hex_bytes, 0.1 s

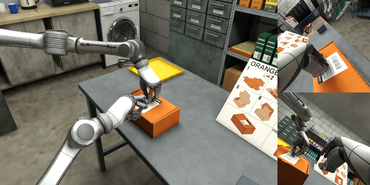R -8 486 624, 61 62 50, 48 -79 39, 24, tips 15 30 134, 26 71 136, 7 71 135, -11 44 71. L 32 570 805, 1 100 0, -66 1 75, 0, tips 18 -44 132, 26 -53 135, 6 -52 134, -11 -45 65. Base. Camera 667, -1 55 84, 100 3 0

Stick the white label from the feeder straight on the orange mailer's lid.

7D380C7F3800800800C50800800800800800800800800800800800800800800800800800800FFF800800800800800800800800800800800800800800800
